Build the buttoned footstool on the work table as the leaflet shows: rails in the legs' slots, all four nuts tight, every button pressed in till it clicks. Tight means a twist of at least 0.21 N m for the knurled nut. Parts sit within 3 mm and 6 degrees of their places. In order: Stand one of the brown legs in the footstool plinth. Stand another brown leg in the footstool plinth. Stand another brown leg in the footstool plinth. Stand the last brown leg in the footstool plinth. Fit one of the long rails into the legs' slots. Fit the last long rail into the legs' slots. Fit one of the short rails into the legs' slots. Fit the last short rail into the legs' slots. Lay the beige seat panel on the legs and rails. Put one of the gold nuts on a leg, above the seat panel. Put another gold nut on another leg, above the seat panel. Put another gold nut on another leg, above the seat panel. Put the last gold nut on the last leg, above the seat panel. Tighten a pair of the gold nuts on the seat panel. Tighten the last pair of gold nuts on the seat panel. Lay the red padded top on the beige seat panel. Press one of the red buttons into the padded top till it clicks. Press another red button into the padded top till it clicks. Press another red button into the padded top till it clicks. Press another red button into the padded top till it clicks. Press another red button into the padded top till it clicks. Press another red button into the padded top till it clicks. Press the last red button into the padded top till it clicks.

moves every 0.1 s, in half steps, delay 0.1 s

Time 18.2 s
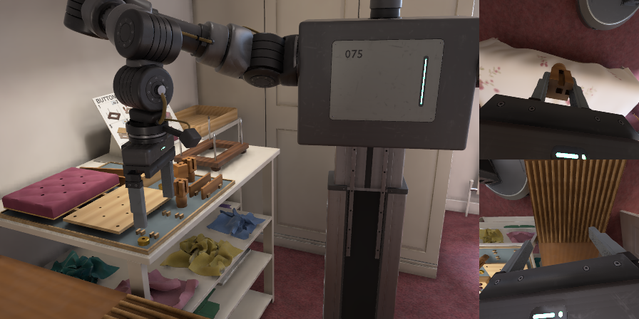C520 R462587416500600500479500402110e430501465 L653606376500600500543500590036e703517402

B500500518
R498500501 B500500513
L497500500 B500500508
hold
R498500501 B496500497
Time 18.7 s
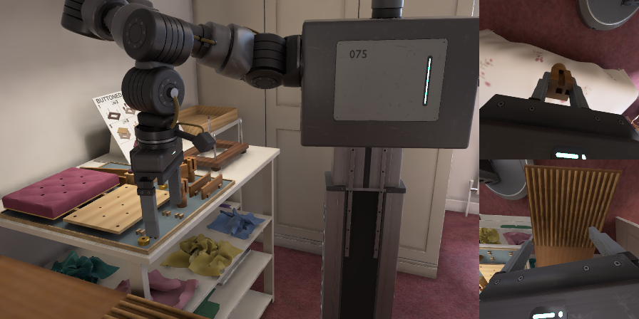C520 R466587411500600500483500401110e432501459 L658606379500600500539500592036e707517407

B489500491
B481500485
B474501479
B468501473
R499498506 B461501468
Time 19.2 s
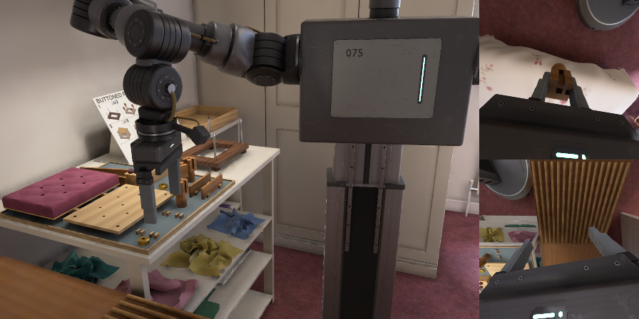C520 R462587429500600500477500403110e431501479 L652606385500600500544500590036e703517410

B455502464
R501498504 B449502459
L500498503 B444502456
B440503453
B435503448
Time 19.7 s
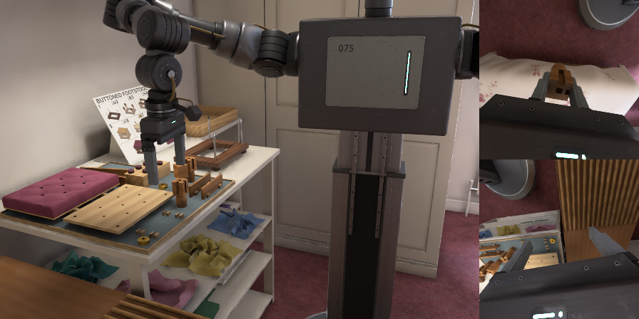C520 R458587476500600500462500407110e436502530 L638606402500600500558500582036e693517420

R500500503 B432503447
L501498502 B430504445
B428504441
B427504442
B426504442
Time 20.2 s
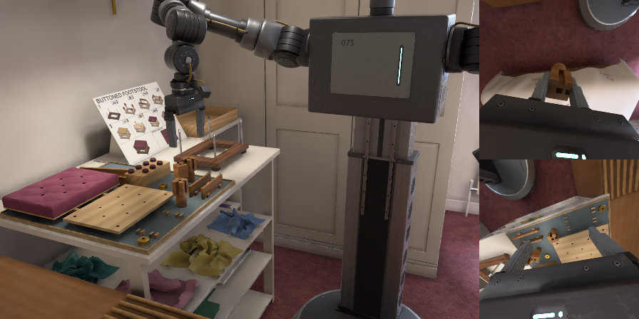C520 R465587539500600500444500417110e454502597 L625606429500600500574500568036e683517434

B427504442
B428504443
B431504445
B432504446
B436503450
